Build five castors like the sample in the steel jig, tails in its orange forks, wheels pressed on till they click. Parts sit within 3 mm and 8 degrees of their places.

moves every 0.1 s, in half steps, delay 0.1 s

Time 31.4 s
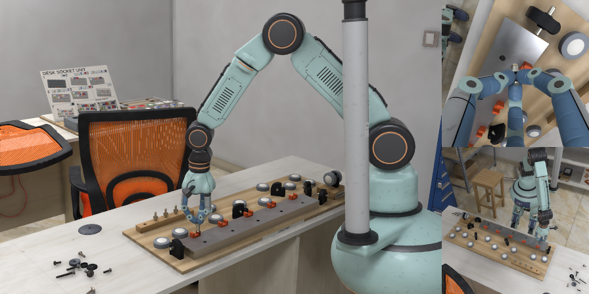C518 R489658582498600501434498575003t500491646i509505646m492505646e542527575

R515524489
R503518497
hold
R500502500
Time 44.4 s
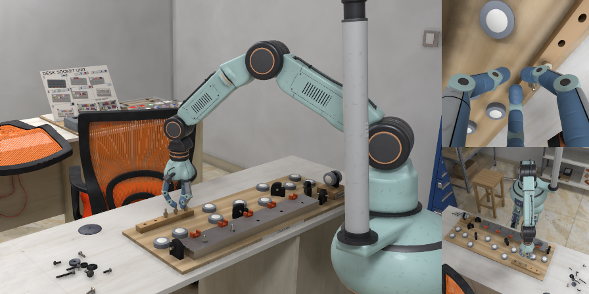C518 R470662621499600501434499575015t500484647i514508646m487508646e534548593

R463502520
R477502512
R489500505
R496500502
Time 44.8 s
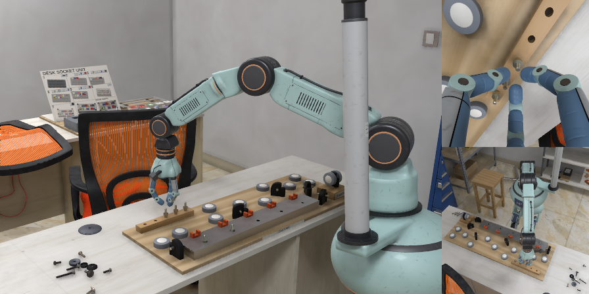C518 R461662626500600501434499575015t500484647i514508646m487508646e530557594

hold
hold
R500508500
R499516498
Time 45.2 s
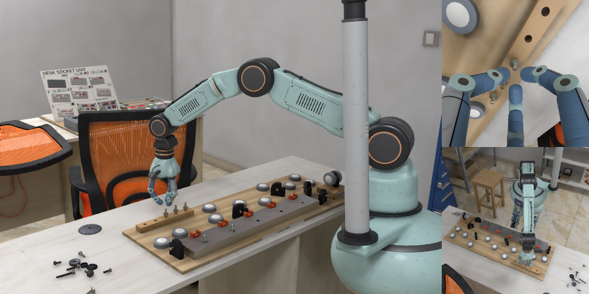C518 R460662626499600501434499575015t500484647i514508646m487508646e530558595

R499526498
R499532498
R500526500
R500518500
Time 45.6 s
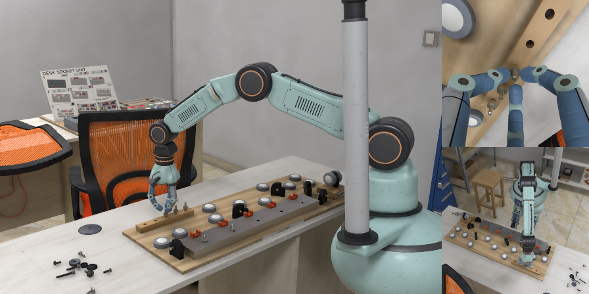C518 R460668626500600501434499575015t500484647i514508646m487508646e529561595

hold
R500502500
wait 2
Rt500505500i496498500m504497500
hold
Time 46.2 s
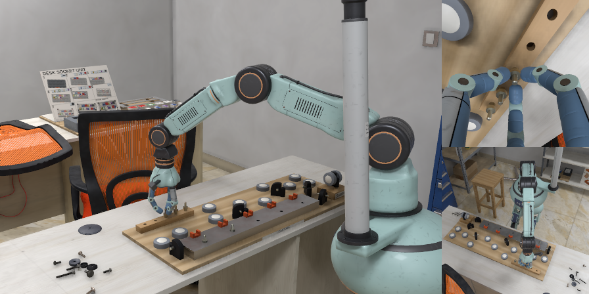C518 R460670626499600501434499575015t500484647i514508646m487508646e528562595

Rt500505500i496498500
Rt500505500i496497500m504497500
Rt500505500i496497500m504498500
Rt500500499i498499500m502499500
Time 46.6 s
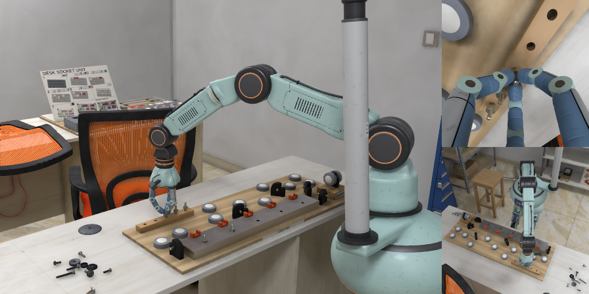C518 R460670626499600501434499575005t500490647i509506647m491505647e528562595

Rt500503498i496498497m504498497
Rt500505497i493496495m507496495
Rt500506497
hold
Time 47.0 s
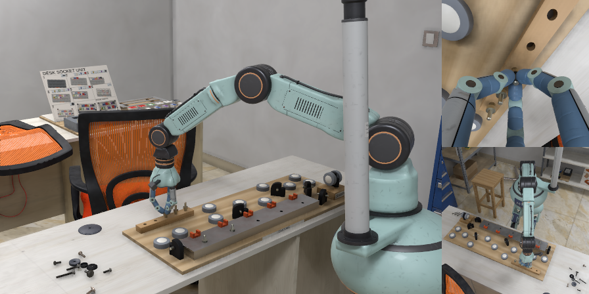C518 R460670626499600501434499575003t500491646i509505646m492505646e528562595

hold
R500494500
R500486500
R500474500
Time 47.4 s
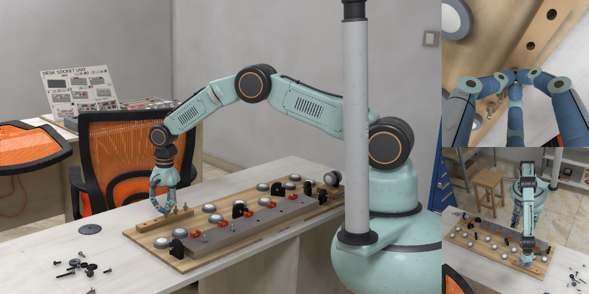C518 R460669626499600501434499575003t500491646i509505646m492505646e528562595

R500464500
R508458499
R521456498
R541462495
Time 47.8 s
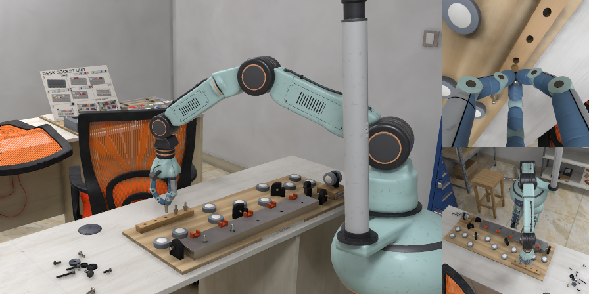C518 R462661626499600501434498575003t500491646i509505646m492505646e530557594

R561472495
R582484493
R598492490
R604496488497500499500
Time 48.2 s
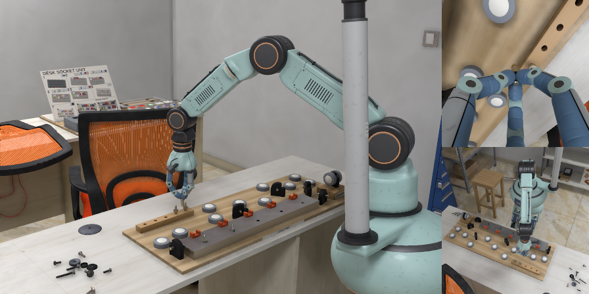C518 R477656624499600502434498575003t500491646i509505646m492505646e538542594

R604500488
R604500488
R604500489
R606500489
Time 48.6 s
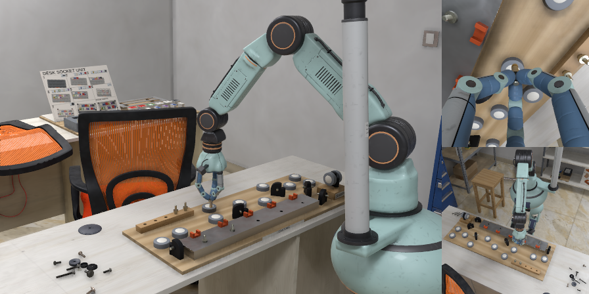C518 R500656622499600501434498575003t500491646i509505646m492505646e549529594

R604502488
R598508490
R589516489
R577524491
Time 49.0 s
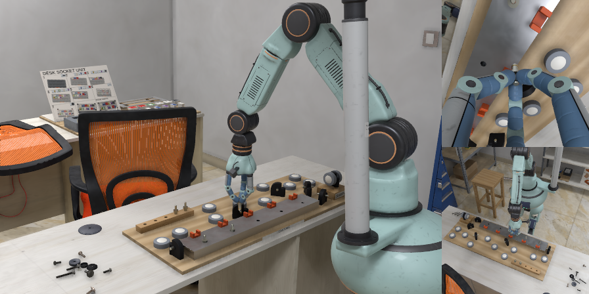C518 R522657619499600501434499575003t500491646i509505646m492505646e559521594

R559526494
R538522497
R521514498
R510508498
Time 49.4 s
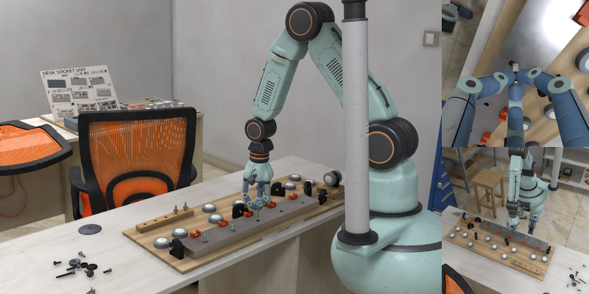C518 R534662618499600501434499575003t500491646i509505646m492505646e562520596

hold
hold
R500500500502500499500
R501504502505500502500
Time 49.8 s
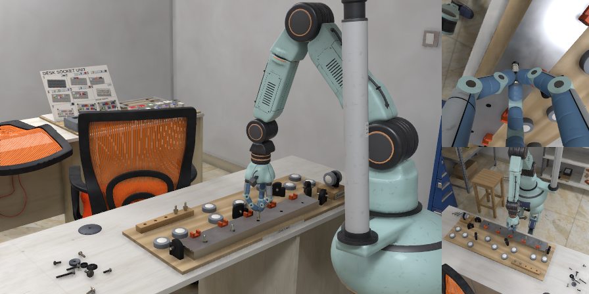C518 R534663618499600501434499575003t500491646i509505646m492505646e561521597

R500508500507500506500
R502510499506500504500
R500510500
R500510500
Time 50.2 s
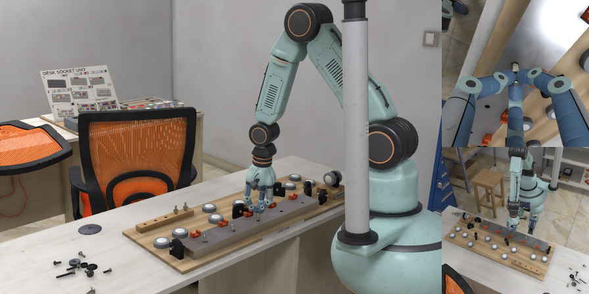C518 R535665618497600505434494575003t500491646i509505646m492505646e561521596

R500510500
R500512500
R500512500
R500510500
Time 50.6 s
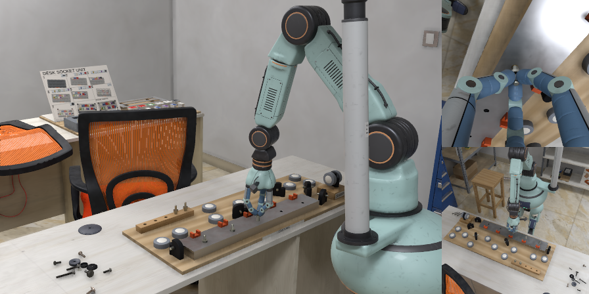C518 R534667618497600505434494575003t500491646i509505646m492505646e559523598

R500510500
R500512500
R500510500
R500506500
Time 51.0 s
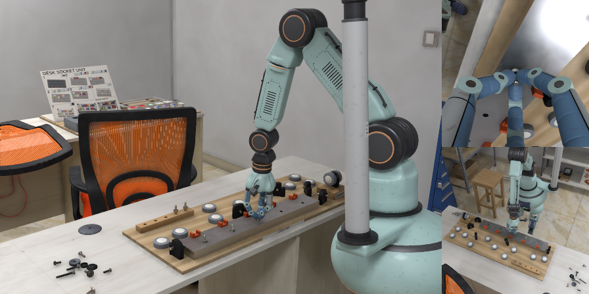C518 R534670618497600505434494575003t500491646i509505646m492505646e558525599

hold
hold
hold
Rt500502499i497498498m503498498
R500502500t500501500i499500500m501500500
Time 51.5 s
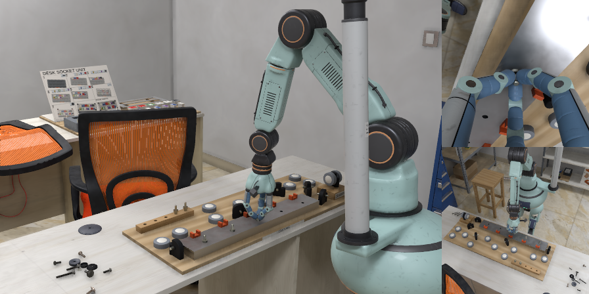C518 R534670618497600505434494575003t500491646i509505646m492505646e557525599

R500500500t500498500i502501500m498501500
R500498500t500496500i504502500m496502500
R500492500t500495500i504502500
R498486501t500496500m497502500
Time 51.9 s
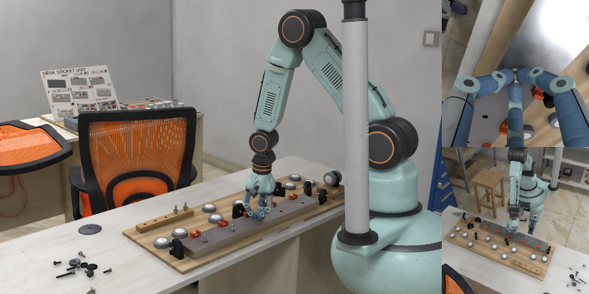C518 R534670618497600505434494575009t500488646i511506646m489506646e557525599

R494474501
R484466503t500498500
R465462509t500499500m499501500
R443462514497500499500
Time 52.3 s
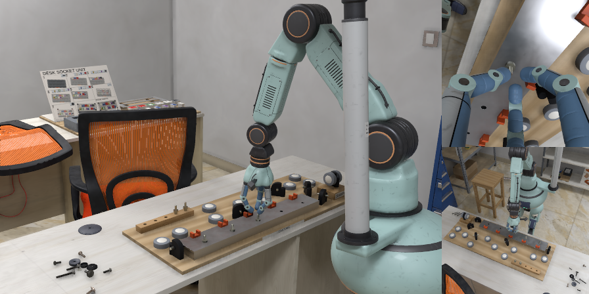C518 R532664619497600505434494575015t500485646i513508647m487508646e560522596

R418466518
R403472523
R399474522497500499500
R395474524
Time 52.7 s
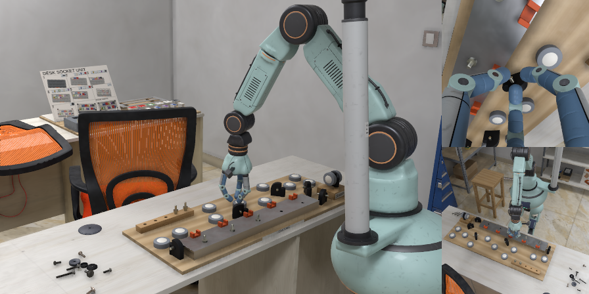C518 R513656623498600504434496575015t500484646i513508647m486508646e557522594

R395474524
R395474524498500501500
R395474524497500499500
R397474523
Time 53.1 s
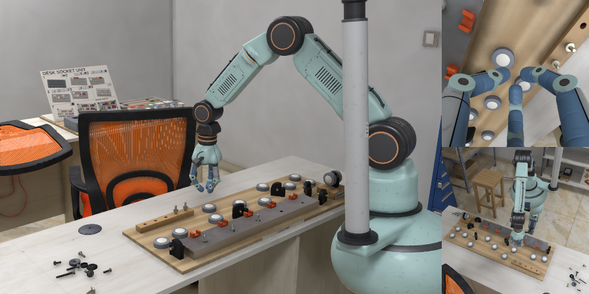C518 R490650628499600502434498575015t500484646i513508647m486508646e549530594

R407478521
R421482519500500500500
R445486513
R466492508
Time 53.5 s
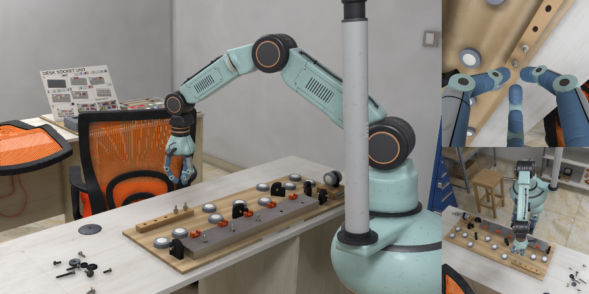C518 R471645632500600501434500575015t500484646i513508647m486508646e539541596

R484496503
hold
hold
hold
R502506499
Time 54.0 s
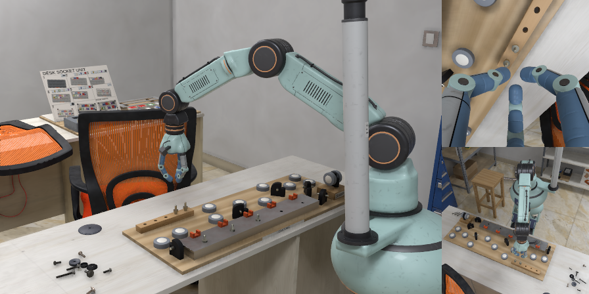C518 R468645633500600501434499575015t500484646i513508647m486508646e537545596

R502522499498500501500e502524499
R501540497e504548498
R503550497e505560498
R500544500e504556498
